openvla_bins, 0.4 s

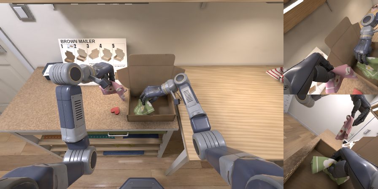R 25 50 756, -33 59 73, -94 -20 -26, 0, tips 17 44 122, 21 58 125, 4 56 124, -13 53 121, -27 55 109. L -142 -61 609, 10 43 90, -41 84 -36, 0, tips 15 -38 126, 22 -52 126, 3 -52 127, -12 -45 121, -27 -49 109. Base. Head 0 51. Camera 1479, 0 -63 -78

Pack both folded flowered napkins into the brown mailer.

149 144 148 127 105 145 1 128 121 130 128 131 129 128 130 129 128 130 128 128 130 128 128 128 128 128 128 128 0 128 128 128 128 128 128 128 128 128 128 128 128 128 128 128 128 128 128 128 128
